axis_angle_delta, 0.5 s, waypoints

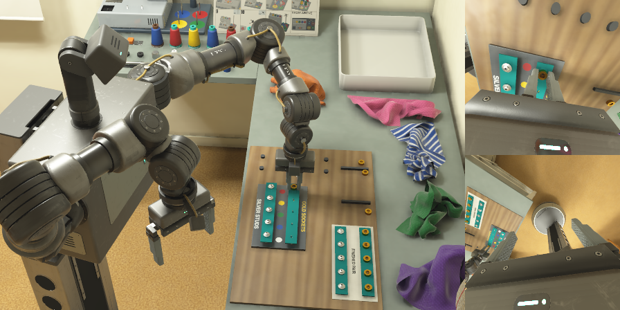R 372 -212 456, 0 0 -100, -50 -86 0, 110. L 420 421 46, 0 0 -100, 97 24 0, 18. Base. Camera 790 -994 1452, -28 70 -66, 94 35 -3

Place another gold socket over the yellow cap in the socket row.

right position: 0.0 0.0 0.0
left position: 0.0 0.0 0.3; rotation: -0.01 -0.04 -1.00 0.2; gripper: 3.3
base: 0.0 0.0 0.0
